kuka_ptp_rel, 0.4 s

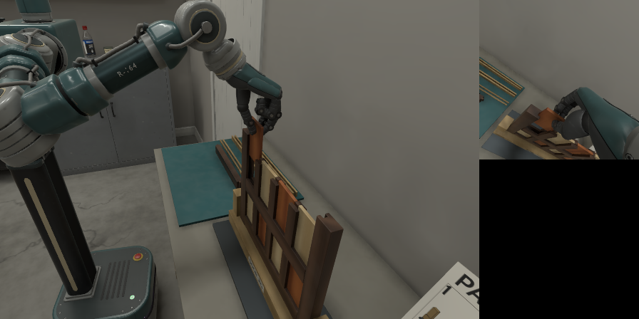R joints 65 74 -41 89 80 -76 2, 564 -432 336, 3 0 -100, 99 13 3, 2, tips 15 39 124, 24 55 125, 6 55 125, -10 43 56, -22 41 51. Torso joints 747. Base. Camera 425 -944 571, 17 85 -51, 98 -19 1

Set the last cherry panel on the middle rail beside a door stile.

PTP_REL {A1 -5.50, A2 2.48, A3 -3.03, A4 1.78, A5 0.72, A6 8.65, A7 -0.07}
GRIP(0.0)
